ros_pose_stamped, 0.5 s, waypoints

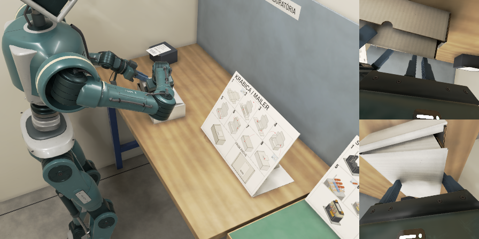R 466 96 95, 10 41 -90, -99 8 -7, 97. L 450 205 118, 78 -13 -61, 13 99 -4, 14. Base. Camera -72 -1196 1136, 34 68 -65, 90 -44 1
right_pose: {position: {x: 0.4660, y: 0.0960, z: 0.0952}, orientation: {x: -0.669, y: 0.711, z: 0.120, w: 0.182}}
right_gripper: {position: 0.0974}
left_pose: {position: {x: 0.4499, y: 0.2050, z: 0.1185}, orientation: {x: 0.049, y: 0.895, z: -0.048, w: 0.440}}
left_gripper: {position: 0.0141}
base: {forward: 0.0000, left: 0.0000, turn_left: 0.000}

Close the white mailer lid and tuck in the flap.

right_pose: {position: {x: 0.4414, y: 0.0876, z: 0.1400}, orientation: {x: -0.667, y: 0.713, z: 0.123, w: 0.178}}
right_gripper: {position: 0.0962}
left_pose: {position: {x: 0.4463, y: 0.2058, z: 0.0822}, orientation: {x: 0.047, y: 0.896, z: -0.048, w: 0.438}}
base: {forward: 0.0000, left: 0.0001, turn_left: 0.000}
